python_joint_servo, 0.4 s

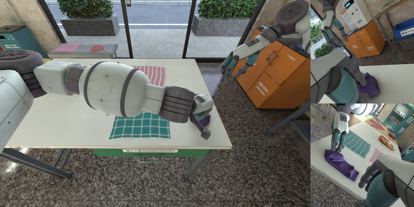R joints 126 63 -90 84 126 -80 -73, 742 -377 936, 0 1 -100, -3 100 1, 31, tips 21 32 153, 30 83 155, 6 84 154. L joints 117 25 -97 129 33 -63 70, 546 -187 847, 14 -16 -98, -65 73 -21, 20, tips 22 -39 152, 30 -79 154, 6 -79 154. Torso joints 328. Base. Head 0 48. Camera 244 1 1275, 67 0 -74, 0 -100 0
right.servo_j([2.197, 1.091, -1.566, 1.462, 2.202, -1.397, -1.277])
right.gripper.move(0.031)
right.move_thumb(0.021, 0.032, 0.153)
right.move_index(0.030, 0.083, 0.155)
right.move_middle(0.006, 0.084, 0.154)
left.servo_j([2.047, 0.433, -1.696, 2.255, 0.583, -1.100, 1.218])
left.gripper.move(0.020)
left.move_thumb(0.022, -0.039, 0.152)
left.move_index(0.030, -0.079, 0.154)
left.move_middle(0.006, -0.079, 0.154)
torso.move(0.328)
base.move(0.000, 0.000, 0.000)
head.move(0.003, 0.838)

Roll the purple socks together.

right.move_index(0.030, 0.084, 0.154)
left.servo_j([1.994, 0.447, -1.709, 2.258, 0.494, -1.082, 1.230])
left.gripper.move(0.025)
left.move_thumb(0.021, -0.035, 0.154)
left.move_index(0.030, -0.080, 0.155)
left.move_middle(0.005, -0.080, 0.154)
